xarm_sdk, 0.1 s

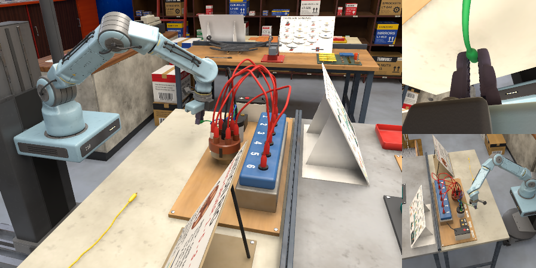R 594 108 85, -14 5 -99, -33 -94 0, 10. Base. Camera 943 -998 575, -27 86 -43, 96 29 -3
arm.set_servo_cartesian([594.0, 107.7, 85.1, 179.9, 8.7, -19.4])
arm.set_gripper_position(117)
base.move(0.0, 0.0, 0.0)

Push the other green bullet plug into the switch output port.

arm.set_servo_cartesian([600.3, 146.0, 108.2, 179.7, -4.3, -17.4])
arm.set_gripper_position(2)
base.move(-0.1, 0.0, 0.0)
